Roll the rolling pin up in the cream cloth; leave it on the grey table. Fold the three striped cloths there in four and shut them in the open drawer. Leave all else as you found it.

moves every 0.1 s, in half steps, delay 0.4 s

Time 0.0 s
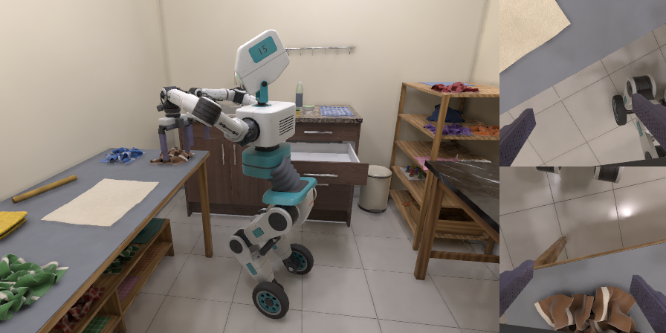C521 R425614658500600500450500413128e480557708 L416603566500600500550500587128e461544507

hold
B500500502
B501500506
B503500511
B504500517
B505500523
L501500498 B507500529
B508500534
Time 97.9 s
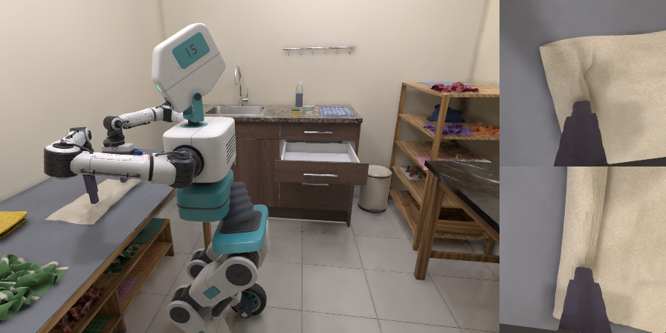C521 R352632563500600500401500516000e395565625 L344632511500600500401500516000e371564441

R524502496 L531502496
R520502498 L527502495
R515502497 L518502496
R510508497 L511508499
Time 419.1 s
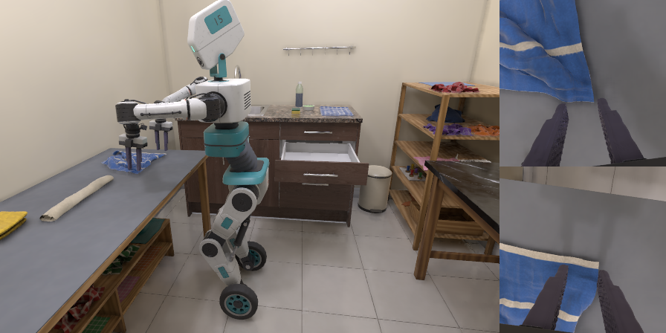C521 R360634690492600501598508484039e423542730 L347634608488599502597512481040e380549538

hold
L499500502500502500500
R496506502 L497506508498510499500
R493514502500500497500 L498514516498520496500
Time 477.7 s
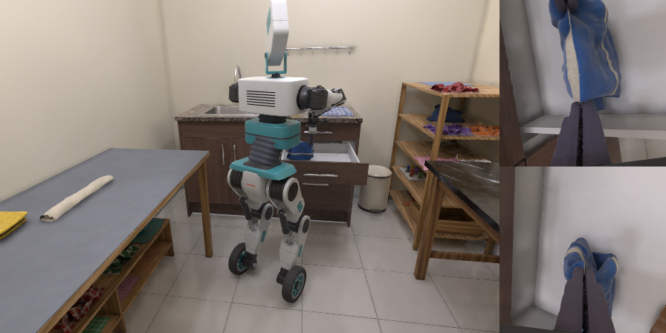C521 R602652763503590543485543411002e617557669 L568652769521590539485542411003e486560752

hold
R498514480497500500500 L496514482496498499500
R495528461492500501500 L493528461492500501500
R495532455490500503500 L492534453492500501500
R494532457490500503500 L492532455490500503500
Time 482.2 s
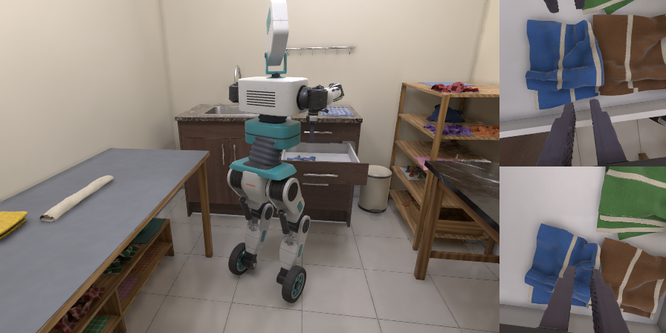C521 R599639743497600501484500401020e614551671 L565639748514599498484500401021e482556753

R501522518512500501496 L511522521507500498496
R505530527517500501500 L516532531510500497500
R505536532523500500492 L517538539512500497492
R504544537526500500500 L520542546514500496500
R506546541526500500496 L523544549515500497496
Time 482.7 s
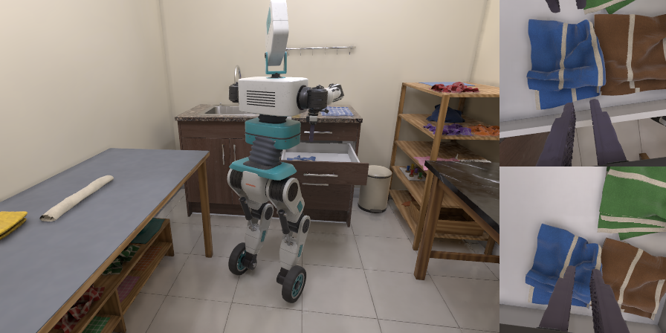C521 R599640743497600501484501401020e614552671 L565640749514599498484500401021e483557753

R505548542527498501500 L522548550515500497500
R506550543529498502500 L524550550517500495500
R506552541527498501500 L524552550517500495500
R506550538526498500493 L524550547515500497493
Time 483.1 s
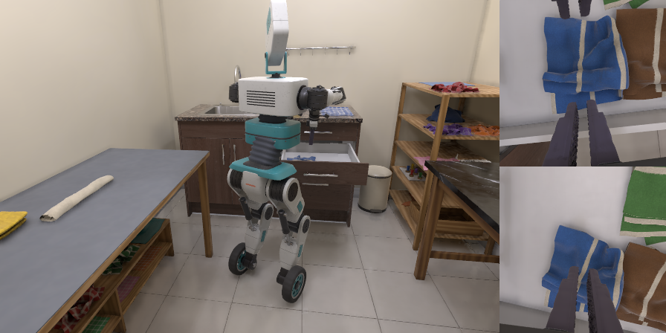C521 R600648750496598518484517403012e617556669 L569648757516598507484510402013e486561752

R504548534523498500500 L521548542514500496500
R505546527518500499500 L518546532512500497500
R502542520514500498500 L514542524510500497500
R502538514510500500500e486538499 L513536516
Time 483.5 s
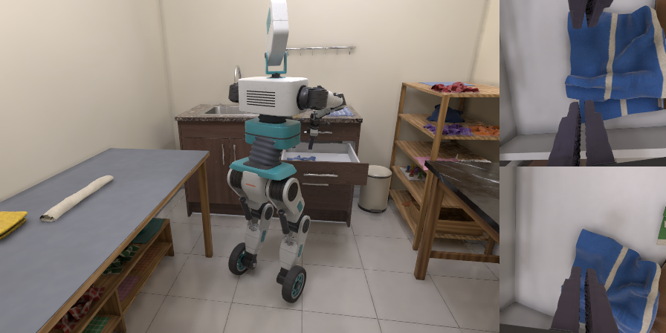C521 R601658758495594535485533407007e617565667 L573658767518597517484520403007e492567750

R501534508 L508534506503500500500e518518494
R500532503 L507530501
R500526503 L506526499
R498528499 L504526498
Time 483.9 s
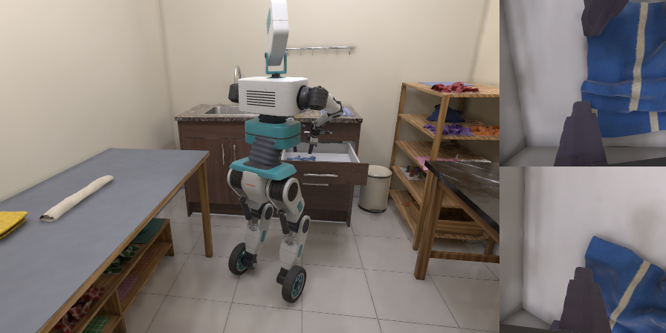C521 R602669765495587549486548413000e613574667 L578669776520594526485530406000e498573747

R500524500 L504522498
R500518500 L503518500
L502510501
R501510496
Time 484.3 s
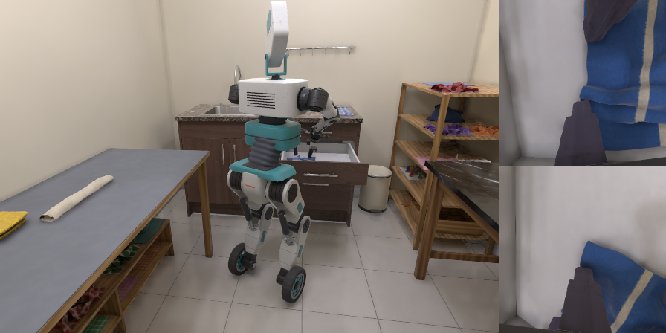C521 R602676766494586551486550414000e609581667 L580676777520594528485531406000e501577745

hold
hold
L494504501
L490504503
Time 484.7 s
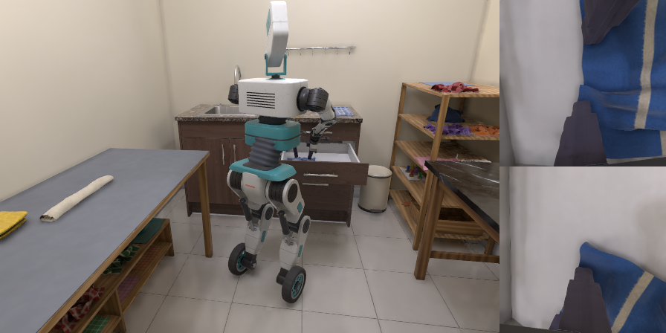C521 R602679766494586552486550415000e606584667 L580679776520594528485531406000e503579744

L483504505
L481504505
L478504505
L478504505
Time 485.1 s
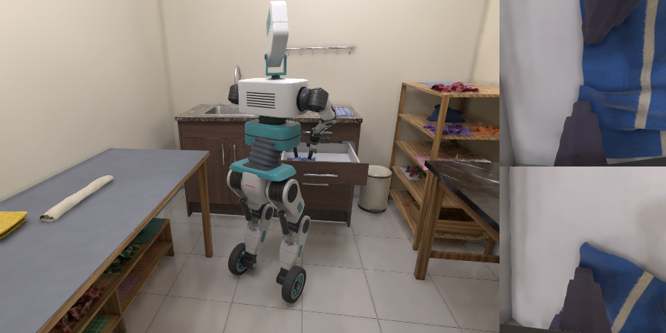C521 R602679766494585552486551415000e606584667 L580679776520594528485531406000e503579744

L477504507
L478504505
L478504505
L482504504
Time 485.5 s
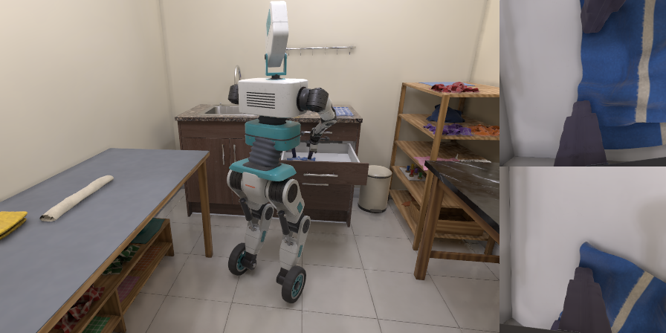C521 R602679766494585552486551415000e606584667 L577680777520594528485531406000e499579745

L486504504
L490502503
L493492502
R501508496 L499482502
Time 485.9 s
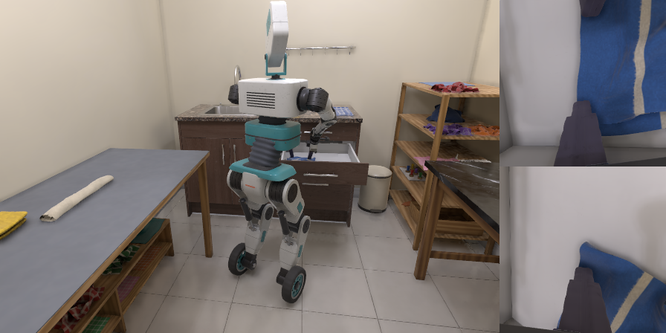C521 R602679766494585552486551415000e606584667 L572680778521594528485531406000e495578746

R499494492496500499500 L504466495e493476509
R498478483493500502500 L504456485e489468511
R496456476490500503500 L506448477e489468511
R495440471489500501500 L505446471
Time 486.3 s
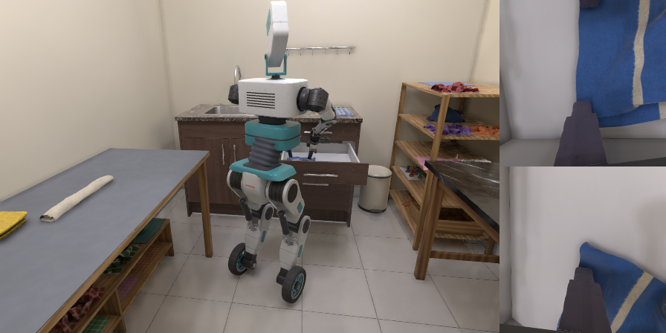C521 R602679766494585552486551415000e606584667 L570679779520594528485531406000e493577747

R497444472489500501500 L504452472
R497454478490500503500 L503462477
R497474488 L501480488
R499492494 L501494496
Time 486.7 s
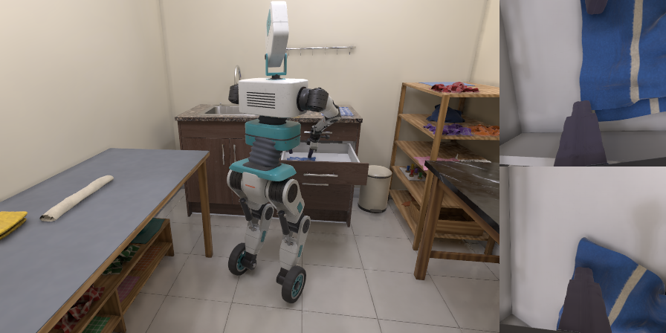C521 R602674763494588548485547413000e613578666 L570670776520594528485531406000e490572749

hold
hold
hold
hold
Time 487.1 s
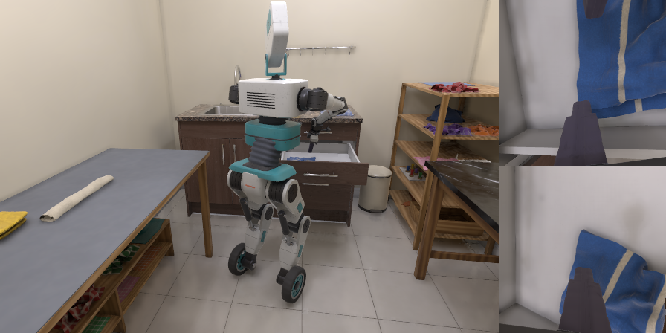C521 R601664759493590543485541410000e620568665 L571662771520594528485531406000e489568751

R497500500
hold
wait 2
R510500485496500499500 L510502487497502500510
R519500466493500499500 L520502475496502502500
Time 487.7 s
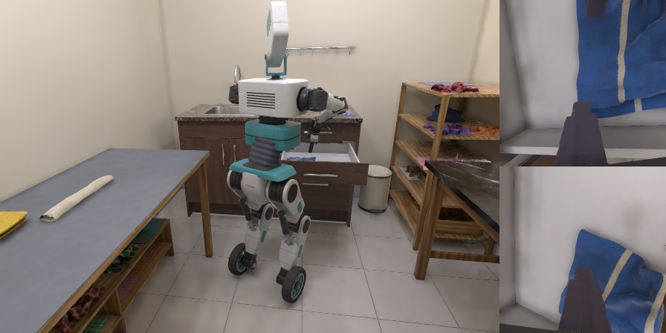C521 R601664759493590542485541410000e620568665 L571662771520594528485531406000e489568751

R530500452492500501500 L527502465495504503500
R535502443489500501500 L531504461493504502516
R538500436487500500500 L534506453492504504500
R541500428486500499500 L539506447491506505507e546502488
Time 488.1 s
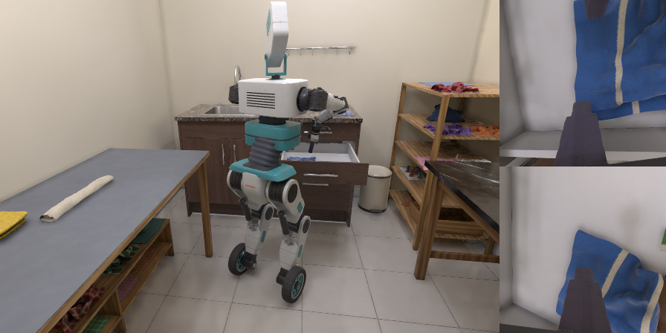C521 R602664756493591541485539409000e620568665 L572662769520594526484530406000e489568751

R546500422483502499500 L545504444490506503500e550502486
R548500420483502499500 L545504444490506503508
R547502418483500499500 L543506439489506504500
R549500416483500499500 L546504439489506504508
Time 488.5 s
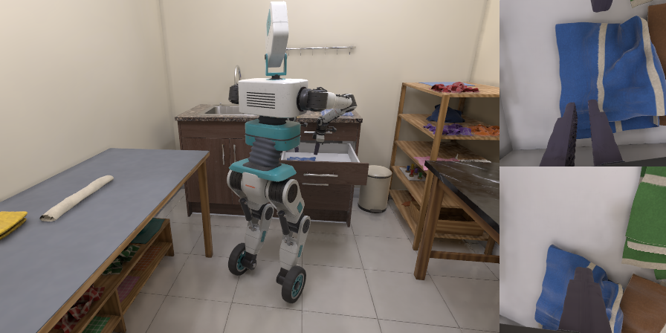C521 R608664745493594534485533407000e629564659 L578663762519596521481525405016e496569749

R549500416483500499500 L547504440489506504500
R549500419484500500500 L544504441489506504506
R545502424484500500500e523486465 L542504444490506503500
R541502428484500500500 L538504449493506502505
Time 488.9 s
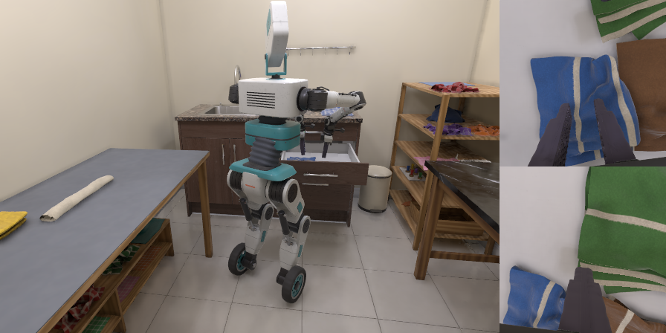C521 R620664726494598521484520403000e637560650 L589664747516598512475516404039e507571745

R537500437486500499500 L536504455493506502500
R533500445488500499500 L532504459493504502503e537502473
R526500454490500500500 L525504469494504501500
R520500465492500501500 L519502476494502501500
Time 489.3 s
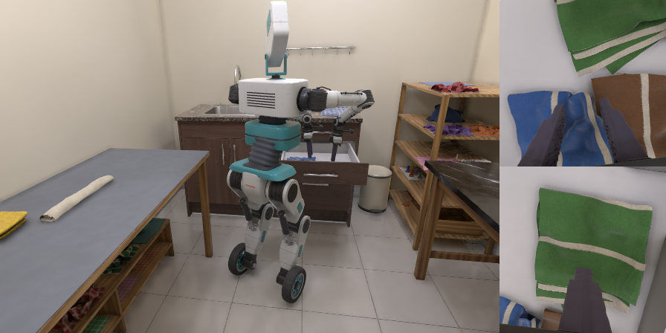C521 R629664710494599511484510402000e644556641 L598665736514599504471508405045e518574739

R511500483 L511500486
R504500495 L504500495
R500500500
hold
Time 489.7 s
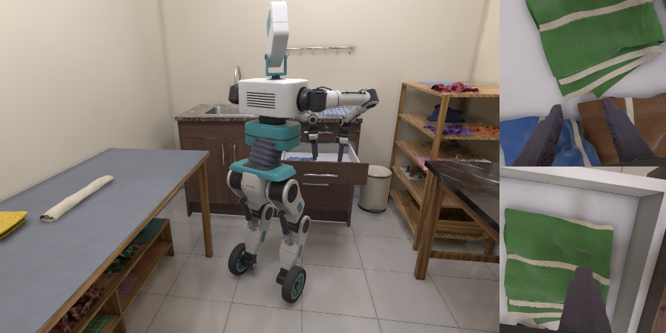C521 R637664697495600502484501401000e647555634 L605666727512599499467503406053e525575733

R502502501 L500502500
R504510498 L504510498498498493500
R507518495 L507520498497494488497
R509526492 L510530497494488485500
R510532490500500503500 L511534496491488483500
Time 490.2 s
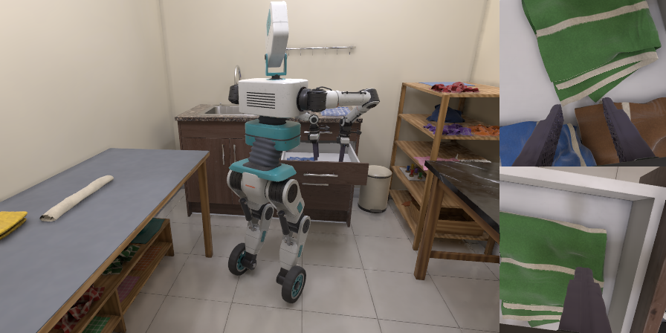C521 R638664696495600501484500401000e648555633 L606665725512599498467502406053e527575732

R512534492 L510534497492490484500
R507532495 L507530498496494486500
R501528498 L504526498498496493500
R501526498 L502522501
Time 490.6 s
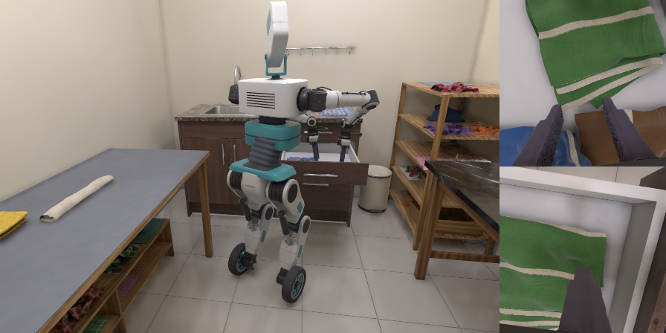C521 R639668695495600501484500401000e647557633 L608670725519598496472501404053e524579733

R500526500 L500518500
R500526500 L500516500
R499520502 L500514500
R500516500 L500510500
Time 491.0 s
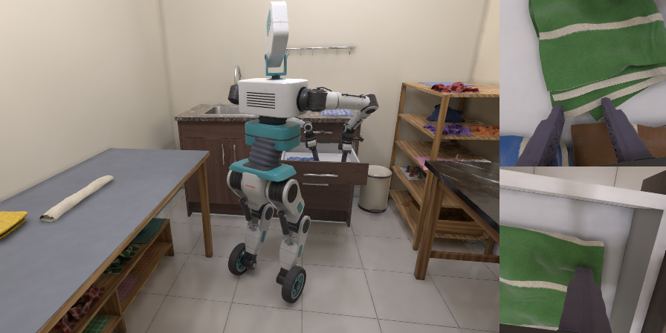C521 R641675693493600501484500401000e647562633 L609676724528596493477500403050e520584733

L500506500
R500506500
hold
hold
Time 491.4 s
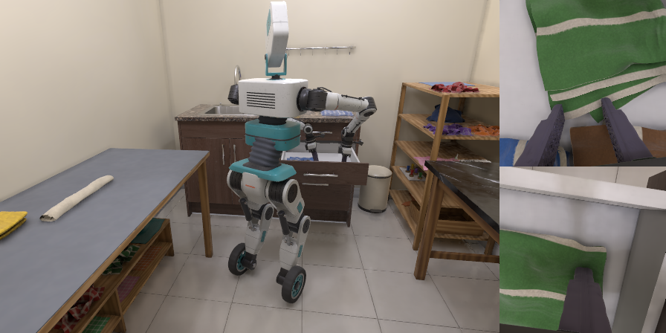C521 R641680693493600501484500401000e646565635 L609680724528596493477500403050e521586731

hold
L500506500500500500493
hold
L499506502
L499506502500500500504
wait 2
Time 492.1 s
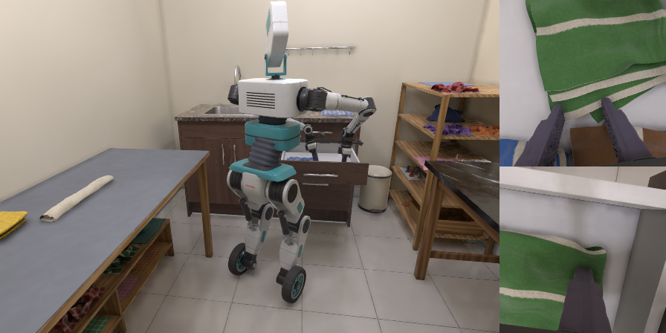C521 R641680693494600501484500401000e645565635 L609680724529596493477500403050e521586731

L499506502499500502496
L499506504
L499506504500500500490
L499506504500500500490
L499506507502500501490
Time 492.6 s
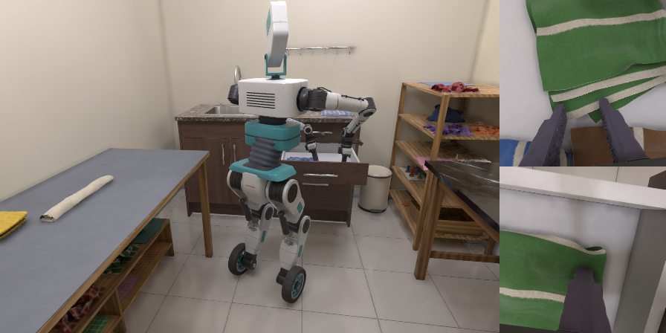C521 R641680693494600501484500401000e646565635 L609680724529595493477500403044e521586731

L501506506500500503497
L499506507499500502490
L499506507500500500490
L498506506
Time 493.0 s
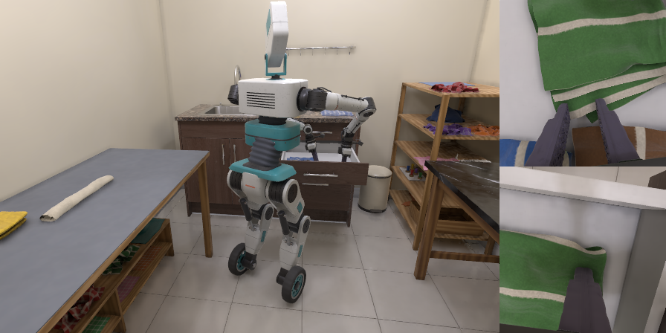C521 R641680693494600501484500401000e645565635 L610680725529595493477500403034e521586731

L498506506
L498506506499500502492
L499506507
L498506509502500501490
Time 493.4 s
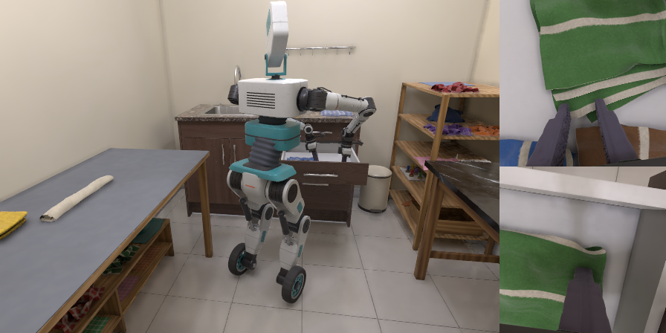C521 R641680693494600501484500401000e645565635 L610680726529595493477500403033e521586730

L498506509
L498506509
L498506506
hold
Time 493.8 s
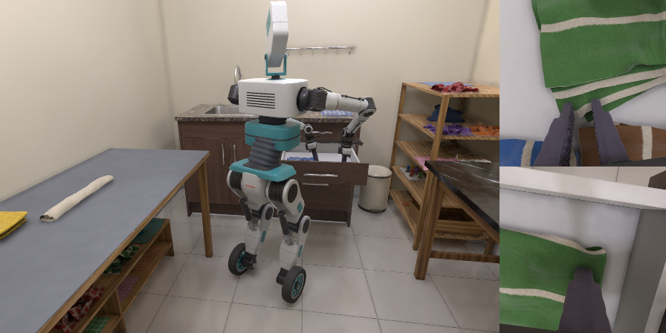C521 R641680693494600501484500401000e645565635 L610680727529595493477499403024e522586730

hold
hold
L498496503
L498484503
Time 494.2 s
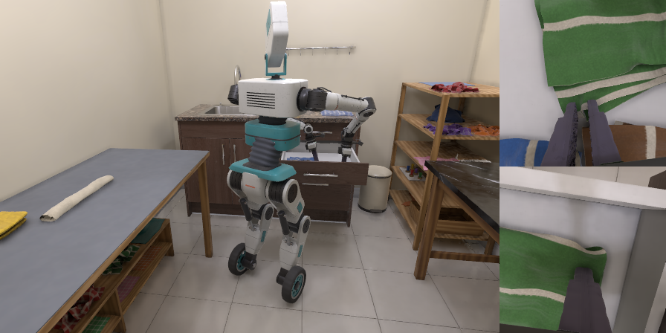C521 R641680693494600501484500401000e645565635 L610680728529595493477500403015e522586730

L498470503500500503500e502476514
L495460503499500507500
L492454504501500511500
L489452504502500514500
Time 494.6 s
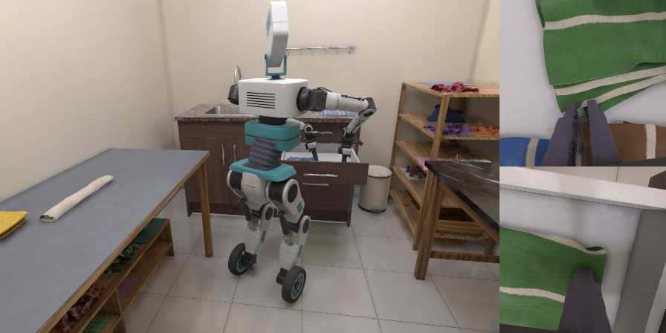C521 R641680693494600501484500401000e645565635 L610679728529596493477500403014e521586730

L489456504503500512500
L490466503501500511500
L496482502
hold
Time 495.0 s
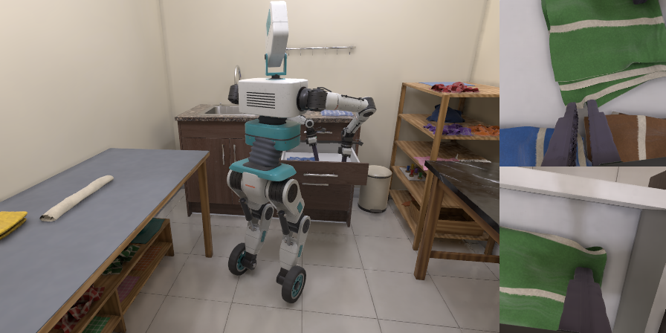C521 R641680693494600501484500401000e645565635 L609672729524597494477500403014e522580733

hold
R502486501 L510506500498500496500
R502466504 L520510501499500492500
R501458508 L528510500500500487500
